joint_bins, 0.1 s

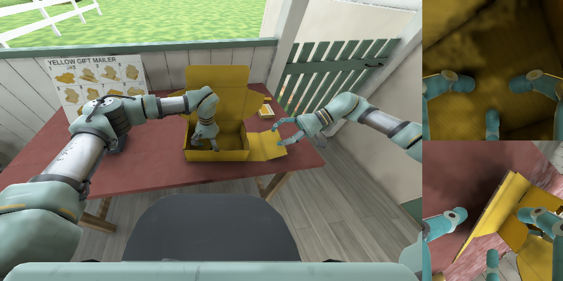R joints 76 61 -84 79 -74 85 72, 509 -291 57, 0 72 -69, -1 69 72, 72, tips 0 -44 147, 38 22 146, -38 22 146. L joints 83 14 -92 86 -128 102 131, 514 15 2, 1 -3 -100, 0 100 -3, 47, tips 0 30 132, 28 -16 133, -27 -16 133. Torso joints 258. Base. Head 0 49. Camera 98 2 512, 66 0 -75, 0 -100 0

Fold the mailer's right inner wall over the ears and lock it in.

128 126 129 132 127 124 135 129 128 128 128 128 128 128 128 128 128 128 128 128 128 128 128 128 98 128 128 128 128 128 128 128 128 128 128 128 128 128 128 128
